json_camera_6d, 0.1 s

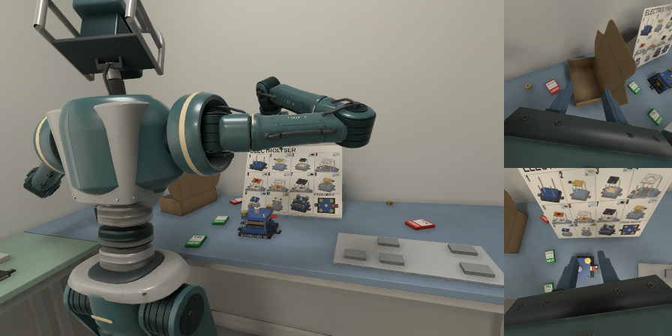R 77 -78 909, 13 76 63, 99 -4 -16, 36. L -459 -68 1158, 68 51 53, 53 15 -83, 52. Base. Camera 419, -8 -98 -20
{"right": {"position": [0.077, -0.078, 0.909], "rotation": [0.099, -0.647, 0.756, 0.986, -0.037, -0.161], "gripper": 0.036}, "left": {"position": [-0.459, -0.068, 1.158], "rotation": [0.508, -0.844, 0.170, 0.531, 0.151, -0.834], "gripper": 0.052}, "base": [0.000, 0.000, 0.000]}

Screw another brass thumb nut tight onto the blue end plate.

{"right": {"position": [0.077, -0.078, 0.909], "rotation": [0.099, -0.647, 0.756, 0.986, -0.037, -0.161], "gripper": 0.036}, "left": {"position": [-0.469, -0.042, 1.205], "rotation": [0.488, -0.835, 0.256, 0.615, 0.121, -0.779], "gripper": 0.052}, "base": [0.000, 0.000, 0.000]}
